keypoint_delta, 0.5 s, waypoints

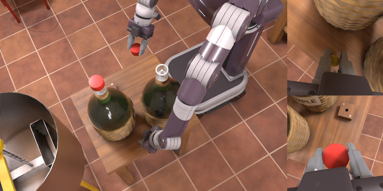R -107 1006 678, -28 87 -41, -83 0 56, 48. L -86 1157 335, -46 85 27, 52 1 85, 19. Base. Camera 1219, -7 91 42, 100 7 0

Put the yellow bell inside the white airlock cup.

R500500500490500507511500494 L519320508489501480509501510 B500500500
